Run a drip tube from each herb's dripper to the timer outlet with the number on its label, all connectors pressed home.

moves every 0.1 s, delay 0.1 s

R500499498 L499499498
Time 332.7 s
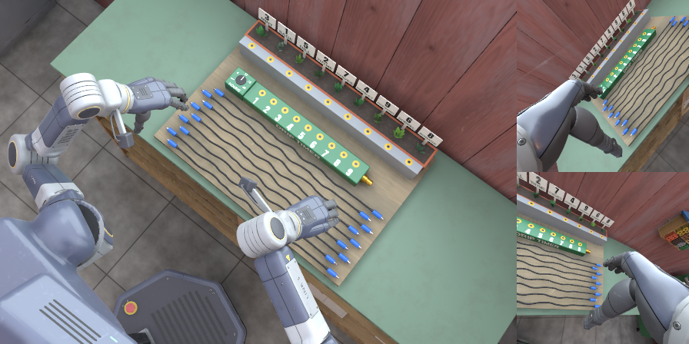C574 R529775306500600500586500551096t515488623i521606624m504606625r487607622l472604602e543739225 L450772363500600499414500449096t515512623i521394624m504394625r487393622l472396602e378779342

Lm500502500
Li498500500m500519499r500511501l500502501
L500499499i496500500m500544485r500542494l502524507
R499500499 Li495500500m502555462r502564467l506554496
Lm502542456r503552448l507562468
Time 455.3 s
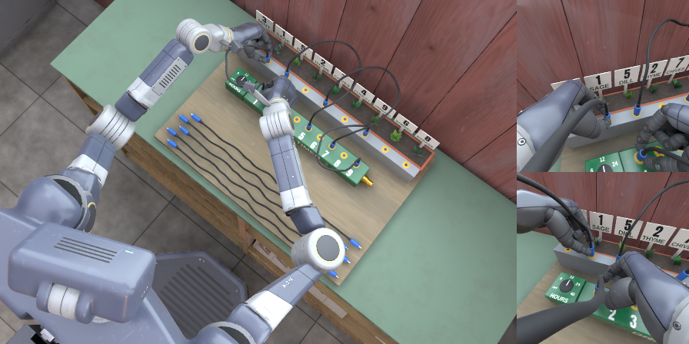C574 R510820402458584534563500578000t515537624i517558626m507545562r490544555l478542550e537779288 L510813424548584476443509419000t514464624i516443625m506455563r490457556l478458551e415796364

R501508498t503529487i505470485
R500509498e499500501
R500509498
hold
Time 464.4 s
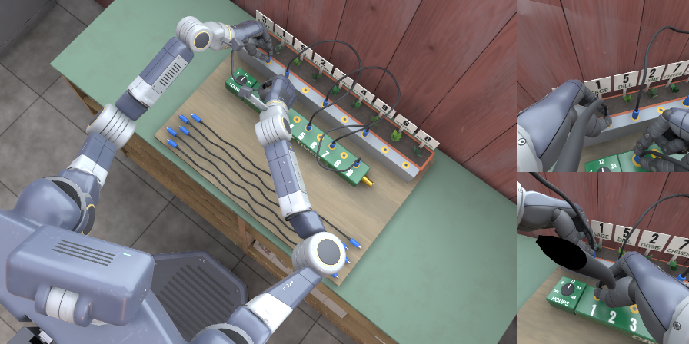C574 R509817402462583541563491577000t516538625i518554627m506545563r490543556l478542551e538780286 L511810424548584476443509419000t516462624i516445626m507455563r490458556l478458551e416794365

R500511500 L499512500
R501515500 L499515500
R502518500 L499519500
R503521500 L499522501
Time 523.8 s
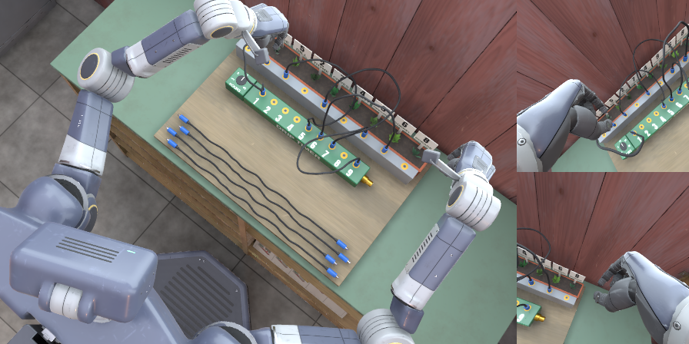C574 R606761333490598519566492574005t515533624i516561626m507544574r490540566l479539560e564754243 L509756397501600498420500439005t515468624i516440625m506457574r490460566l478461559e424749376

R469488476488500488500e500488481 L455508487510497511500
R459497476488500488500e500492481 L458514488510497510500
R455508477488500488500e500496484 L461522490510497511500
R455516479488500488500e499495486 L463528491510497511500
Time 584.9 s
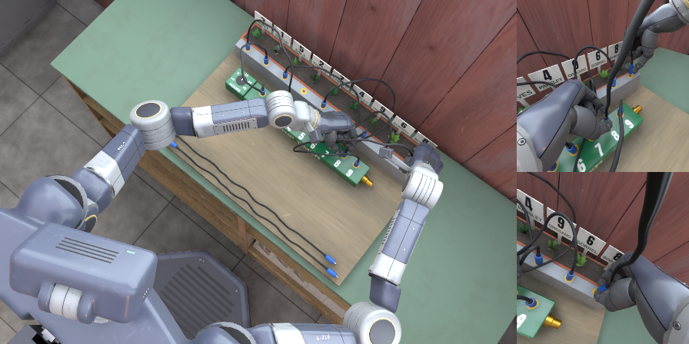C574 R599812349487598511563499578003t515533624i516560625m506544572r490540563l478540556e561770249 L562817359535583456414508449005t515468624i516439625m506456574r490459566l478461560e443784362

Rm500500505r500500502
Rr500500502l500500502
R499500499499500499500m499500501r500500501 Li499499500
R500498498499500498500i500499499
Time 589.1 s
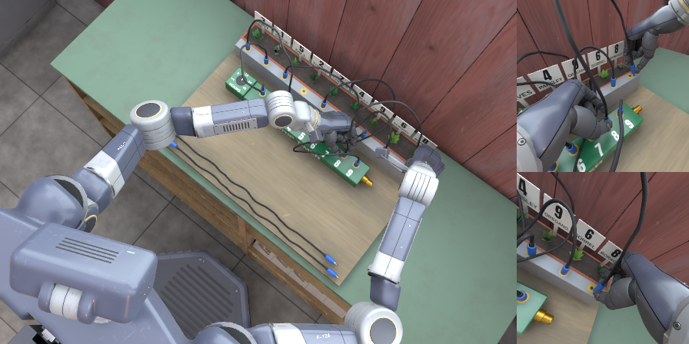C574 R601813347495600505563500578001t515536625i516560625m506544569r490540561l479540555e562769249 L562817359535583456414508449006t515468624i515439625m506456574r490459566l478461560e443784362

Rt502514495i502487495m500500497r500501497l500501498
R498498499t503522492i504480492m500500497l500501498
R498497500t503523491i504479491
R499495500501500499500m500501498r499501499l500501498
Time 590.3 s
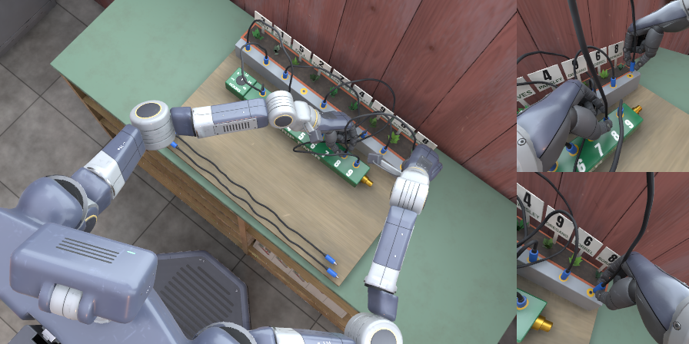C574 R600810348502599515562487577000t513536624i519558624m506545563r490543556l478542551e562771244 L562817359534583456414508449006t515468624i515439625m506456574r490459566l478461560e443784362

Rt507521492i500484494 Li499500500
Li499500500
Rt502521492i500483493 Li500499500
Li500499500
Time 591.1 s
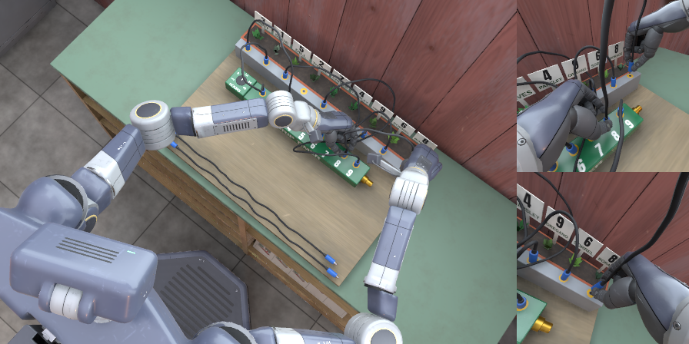C574 R600810348503599515562487577000t521537624i516559625m506545563r490543556l478542551e562771244 L562817359535583456414508449006t515468624i516439625m506456574r490459566l478461560e443784362

R503492494t497508497e502493498
R507489490t498508498m500499501r500500501
R511487484498500499500t499507498i501494498l500500501
R515487479496500499500r500499501
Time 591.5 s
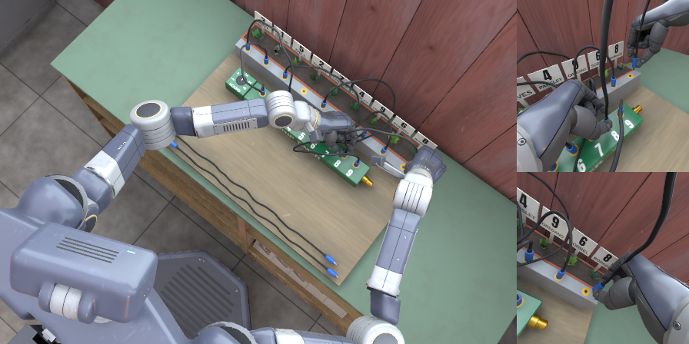C574 R602807345503599515562487577002t518536624i516560625m506545562r490543556l478542551e562769242 L562817359535583456414508449005t515468624i515439625m506456574r490459566l478461560e443784362

R520489473493501498500m500500501 Li500499500
R524493469489501496500m500500501l501500501
R527497466487501494500e503484497
R527502466487501493500t499507498m500500501r500500501e502487496
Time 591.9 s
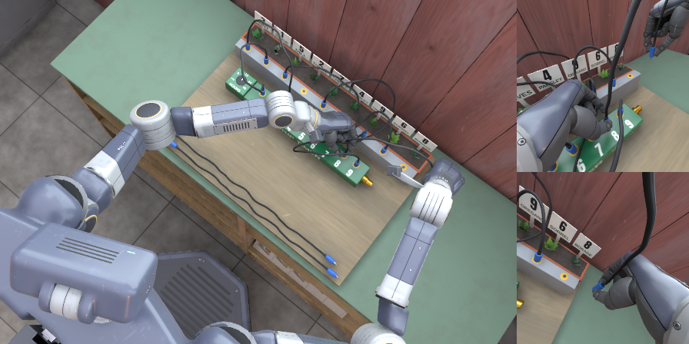C574 R611803334506600504563493578001t517536625i516560625m506545564r490542557l478541552e563765238 L562817359535583456414508449006t515468624i515439625m506456574r490459566l478461560e443784362

R526507467487500491500e501492495
R525513468487500488500
R523517470488500486500m500500501
R522521472488500486500
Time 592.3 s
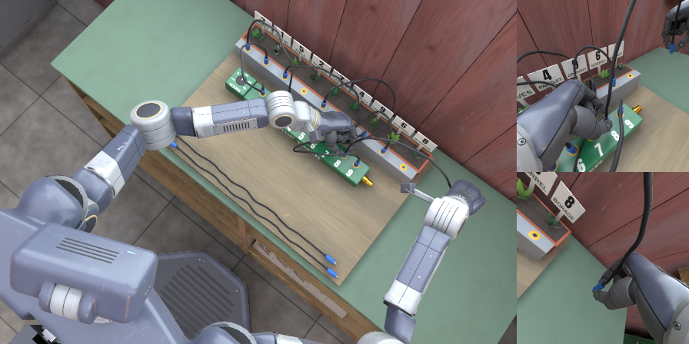C574 R624806318520597484563500578001t517536625i516560625m506545564r490542558l479542552e564761234 L562817359534583456414508449006t515468624i516439625m506456574r490459566l478461560e443784362

R521522473488500485500
R520523475488500485500
R518524477488500485500e499508501
R518525478488500485500t499506498e499509504
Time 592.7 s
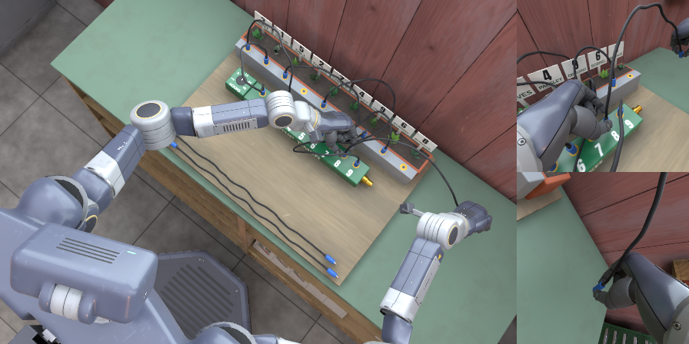C574 R635816305540586467563500578001t516536625i516560625m506544565r490542558l479542552e563765231 L562817359534583456414508449006t515468624i516439625m506456574r490459566l478461560e443784362

R516525481489500485500e498511505
R514524484490500487500
R512521486491500489500t499508498i501493498
R508518490494500492500
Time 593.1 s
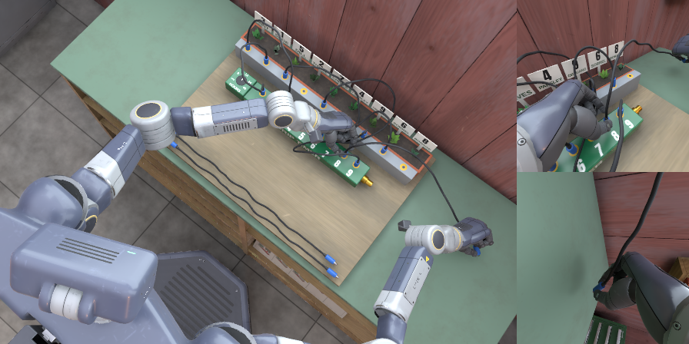C574 R644827296557568454563500578002t516535624i516560625m506544565r490542558l479542552e563769232 L562817359535583456414508449006t515468624i516439625m506456574r490459566l478461560e443784362

R505515493496500495500i501492498m500500499r500500499 Li499499501
R502512495498500497500t501508497l500500499
R501509498499500498500
R500505499t501509497m500501499 Li500501500
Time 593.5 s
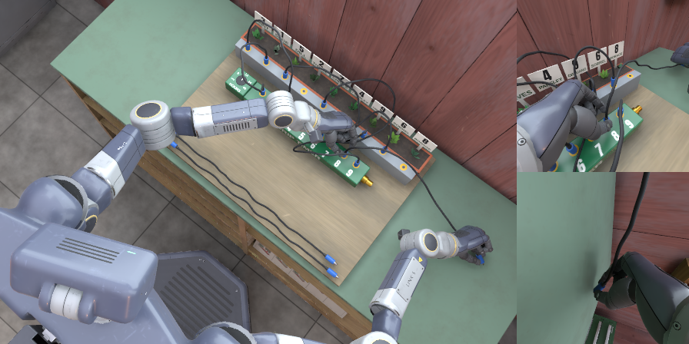C574 R647834293562560449563500578001t515536625i516560625m506544564r490542557l478541552e562774234 L562817359534583456414508449006t515468624i515438626m506456574r490459566l478461560e443784362

R499502499t501505499i501495499m500500499 Li500501499
R499501499t500501500i500499500m500500501
R499499499t501499500i500501500m500499501
R499494500t500498500i500502500m500500501l500500501
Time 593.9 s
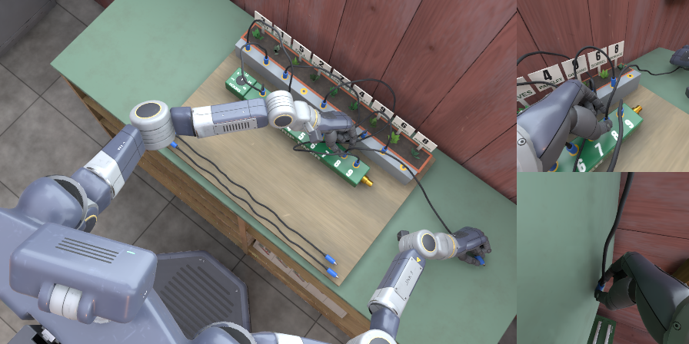C574 R648836292563559449563500578002t514535624i516560626m506545563r490542557l478541551e561775235 L562817359535583456414508449005t515468624i515439625m506456574r490459566l478461560e443784362

R498489500
R498488500t500498500r500500501
R499490499i500499500m500501503r500499504l500500502
Rm500501504l501498505
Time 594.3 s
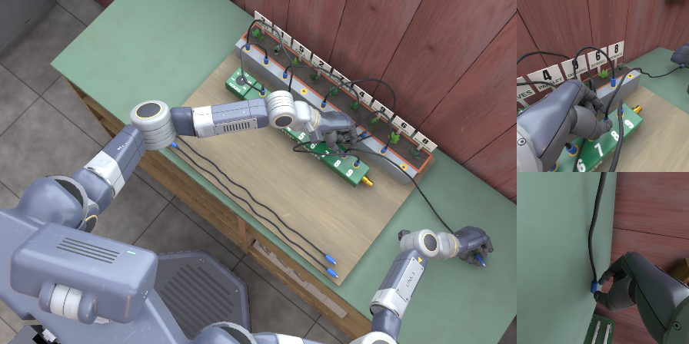C574 R648833292563559449563500578005t515533624i516562626m507544564r490542557l478541552e562774234 L562817359534583456414508449005t515468624i516440625m506456574r490459566l478461560e443784362

Ri500499500m500500505
R498499500m500497505r500498504l500500503
Rm500498504l500500502
R498499500500501500500m500499504r500499503l500499502
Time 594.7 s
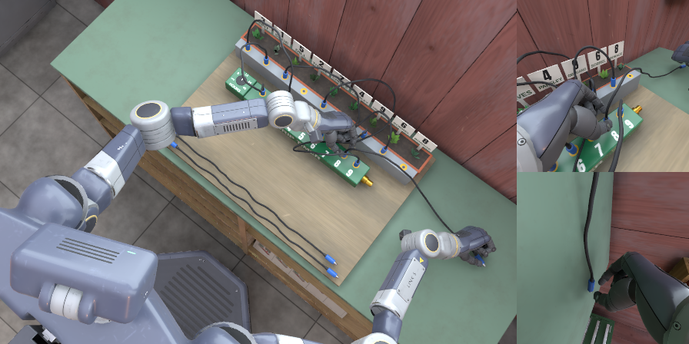C574 R648832292563559449563500578005t515532624i516561626m507544570r490541562l478540557e562773234 L562817359534583456414508449005t515468624i516439625m506456574r490459566l478461560e443784362

R499499501500504500500r500500502l501499502
R499499503501507501500
R498500505503511502500r500500502
R498501505503513502500e498500529
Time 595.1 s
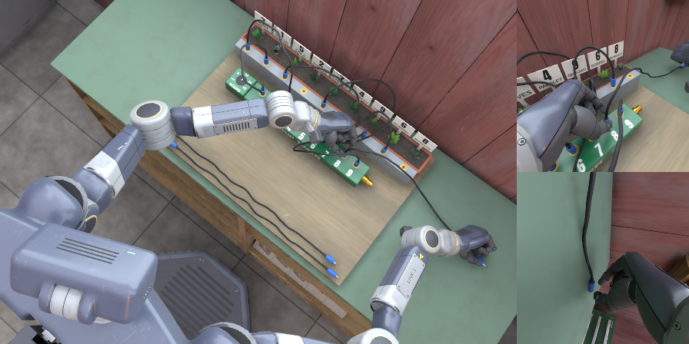C574 R648832293559560446567500574004t515532624i516561626m507543574r490540565l479539559e562774237 L562817359534583456414508449005t515468624i516439625m506456574r490459566l478461560e443784362

R499501505503513502500
R499501503502511502500
R497505501501507502500
R498506500
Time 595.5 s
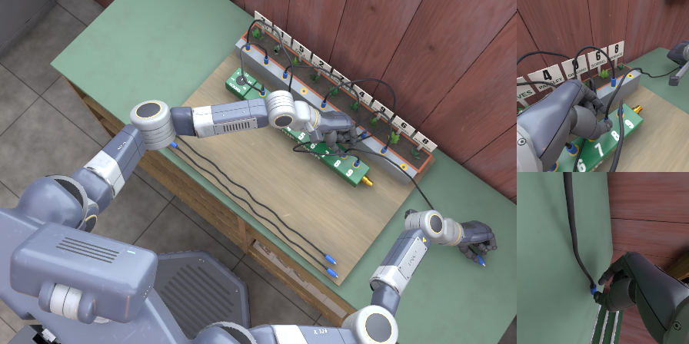C574 R647834295546564439580500560004t515532624i516561626m507543574r490540566l479539559e560774248 L562817360535583456414508449005t515468624i516439625m506456574r490459566l478461560e443784362

R498505500500501500500
R498503500
hold
hold
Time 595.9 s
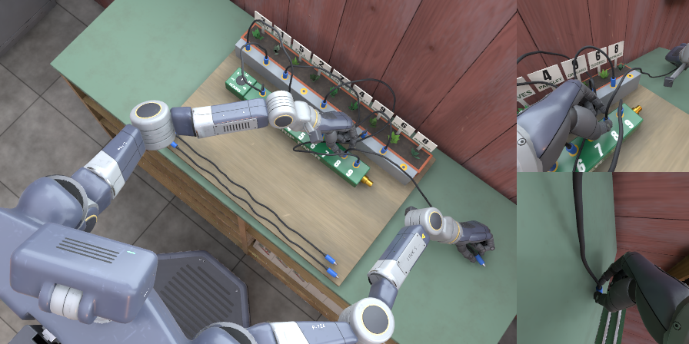C574 R647836295543565437582500557004t515532624i516561626m507543574r490540566l479539559e559775251 L562817359534583456414508449005t515468624i516439625m506456574r490459566l478461560e443784362

Rt501503500i500497500
Rt500505500i500495500
Ri500494500
Rt500502499i500497499
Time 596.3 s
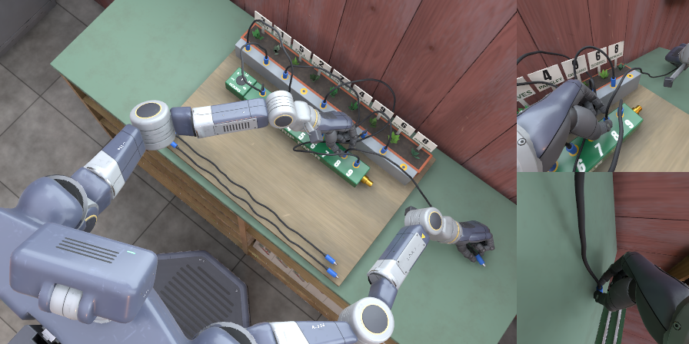C574 R647836295544565437582500557002t515534625i516560626m507543574r490540566l479539559e559775251 L562817359534583456414508449005t515468624i516439625m506456574r490459566l478461560e443784362

Rt501506498i501493497m500500499r500501498l500500499
Rt502511496i502489495m500500497r500500497l500500497
Rt501508497i501492497
Rt501505499i501496499m500500497r500500497
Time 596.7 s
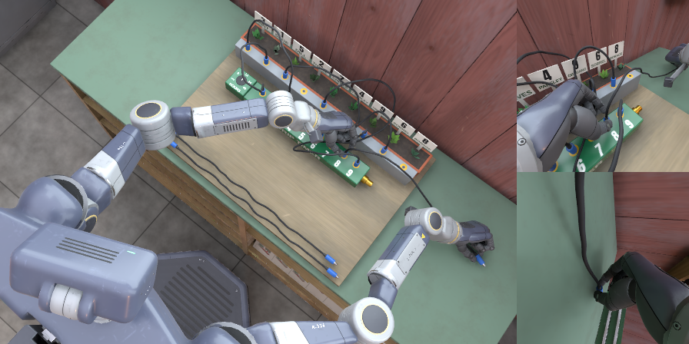C574 R647836295544565437582500557001t515535624i516558625m507543573r490540565l479539558e559775251 L562817359534583456414508449005t515468624i516439625m506456574r490459566l478461560e443784362

Rm500500497r500500497l501501498
Rm500500497l501501498
Rm500500497r500501498l500501498
Rt501506498i501494498m500501498
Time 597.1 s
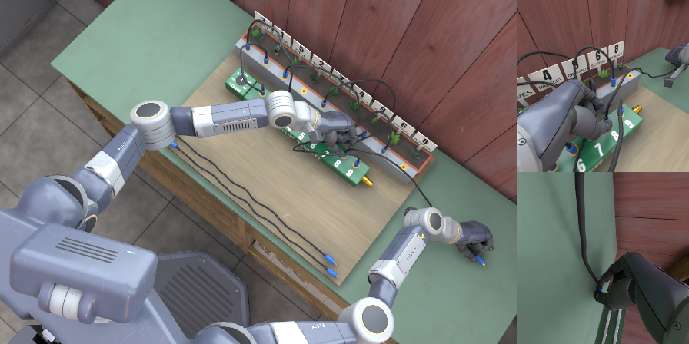C574 R647836295544565437582500557001t515534625i516558626m507543568r490540561l479540555e559775251 L562817359535583456414508449005t515468624i516439625m506456574r490459566l478461560e443784362

R499498500t501508498i501493498m500501498r499501498l500501498
R499496500i501492498m500501498
R497491501502500501500t501508498m500500498r500501498
R496485502503500502500m500500498r500501498l500500499
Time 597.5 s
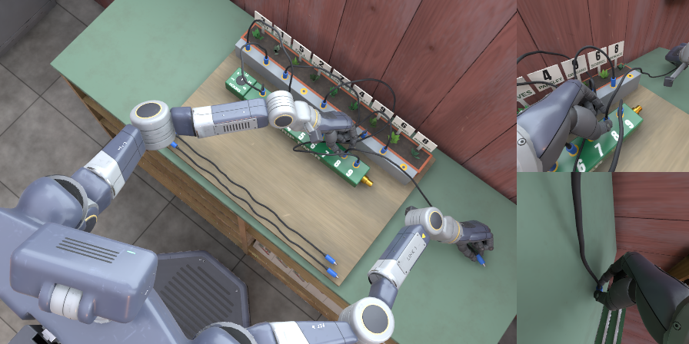C574 R647836295543565438582500557001t515535624i516558626m507545566r490541559l479541553e559775251 L562817359534583455414508449005t515468624i516439625m506456574r490459566l478461560e443784362

R494478504505499504500
R492473506508498507500
R489469509511498510500
R488465512512498511500e505483489
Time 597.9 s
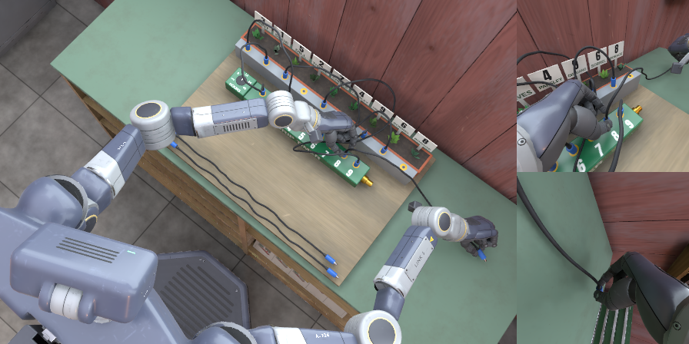C574 R644826298539574446581501559001t515535624i516558626m507545564r490542557l478541552e562771245 L562817359534583456414508449005t515468624i516439625m506456574r490459566l478461560e443784362

R487465514513497512500e504483491
R485467515513497512500i501492497m500500499r500501499l500500499e503486494
R484470516513497512500
R482474517513497513500
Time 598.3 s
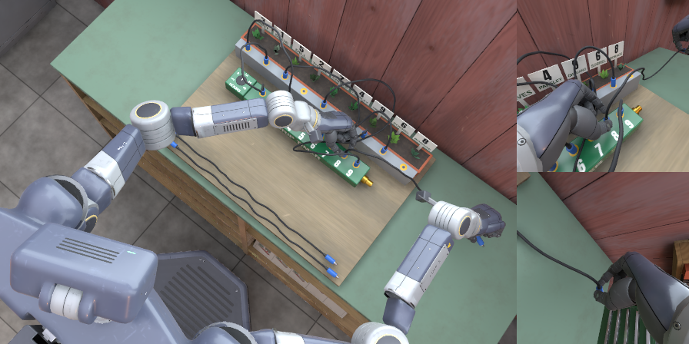C574 R638813305526589463578504563001t515535625i516558626m507545564r490542557l478541552e564764240 L562817359534583456414508449005t515468624i516439625m506456574r490459566l478461560e443784362

R480477520513498513500
R479480522513498512500
R478480522513497512500
R478481522513497512500
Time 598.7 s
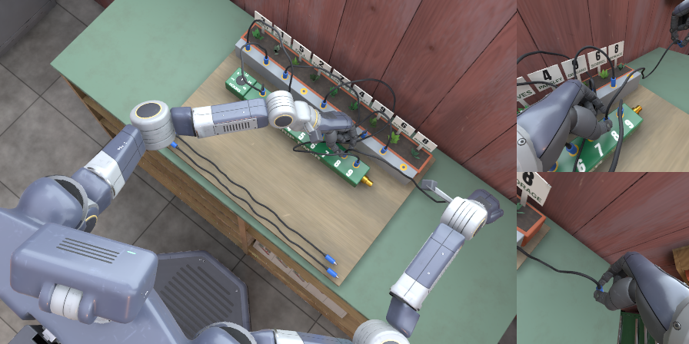C574 R629803315509598483574505567001t515535625i516558625m507545564r490543557l478541551e564762240 L562817359534583456414508449005t515468624i516439625m506456574r490459566l478461560e443784362

R478483522513498512500
R478485523513498513500e498500507
R478489523513497513500e498503508
R477493523513497512500e498508508
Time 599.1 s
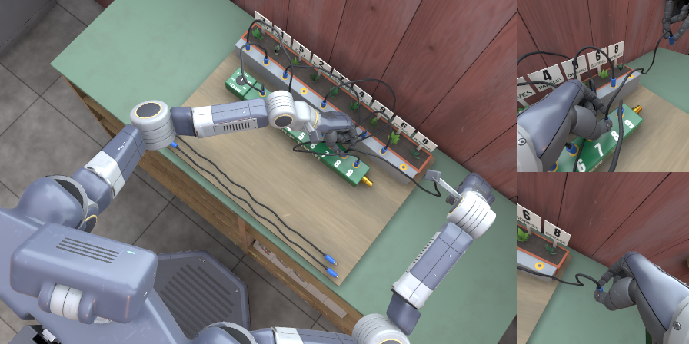C574 R620796326490599503570505571001t515535625i516558625m507545564r490543557l478541551e564763242 L562817359534583456414508449005t515468624i516439625m506456574r490459566l478461560e443784362

R476499524513497512500e497512508
R476502526514498512500e497514510
R476506525513498512500
R477508523513497512500
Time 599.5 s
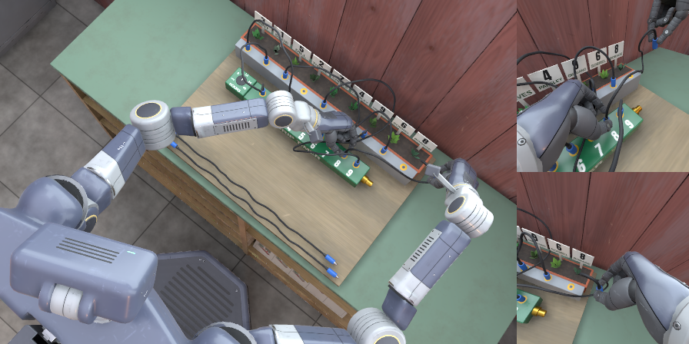C574 R609796338471593522567503575001t515535625i516558625m507545564r490543557l478541551e563767245 L562817359534583456414508449005t515468624i516439625m506456574r490459566l478461560e443784362

R480512520512498510500
R485517516509498508500
R489519511506499506500
R493518506504499504500
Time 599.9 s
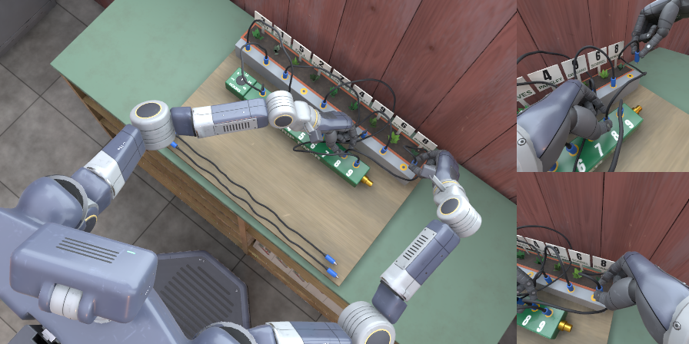C574 R601803347457584534563501577001t515535625i516558625m507545564r490543557l478541551e560776248 L562817359534583456414508449005t515468624i516439625m506456574r490459566l478461560e443784362

R497514501
R498508500501500500500
R498503500
hold
